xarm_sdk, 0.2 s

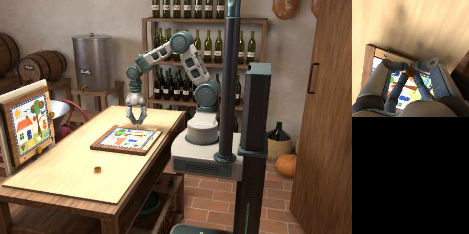R 443 -181 895, 0 0 -100, -92 39 0, 23, tips 0 -20 158, 22 0 157, 0 22 158, -20 0 157. Base. Camera -165 1301 1510, 24 -90 -35, -97 -26 0
arm.set_servo_cartesian([443.0, -181.4, 895.0, -180.0, -0.1, -113.0])
arm.set_gripper_position(121)
arm.move_thumb(0.0, -20.3, 157.6)
arm.move_index(22.3, 0.0, 157.5)
arm.move_middle(0.0, 21.6, 157.8)
arm.move_ring(-19.8, 0.0, 156.8)
base.move(0.0, 0.0, 0.0)

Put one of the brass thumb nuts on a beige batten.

arm.set_servo_cartesian([443.8, -182.0, 891.0, -180.0, -0.1, -113.0])
arm.set_gripper_position(40)
arm.move_thumb(0.0, -9.0, 152.4)
arm.move_index(5.1, 0.0, 149.4)
arm.move_middle(2.0, 3.6, 149.8)
arm.move_ring(-5.5, 0.0, 149.7)
